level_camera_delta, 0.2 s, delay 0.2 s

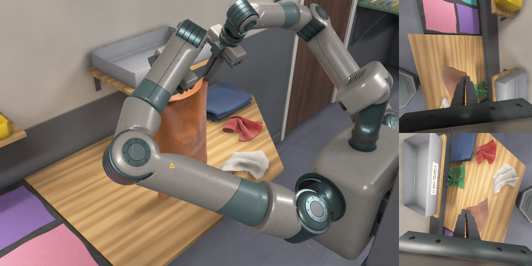R 26 564 1173, -36 87 35, 63 50 -59, 4. L -118 565 1009, -37 86 34, -63 -50 59, 4. Base. Camera 1015, 0 56 83, 100 0 0

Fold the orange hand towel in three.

R500500494500500501496 L500500494500500500496 B500500500
